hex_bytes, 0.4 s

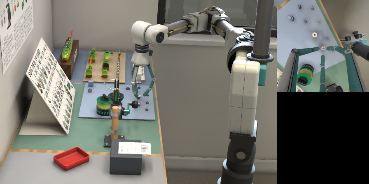R 50 881 1857, 1 100 1, 51 0 -86, 31, tips 0 -21 200, 19 11 200, -19 11 200. Camera 951, 2 43 90, 100 -5 0

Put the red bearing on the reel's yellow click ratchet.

7FC80A83F8008007FFD36800800800800800800800800800
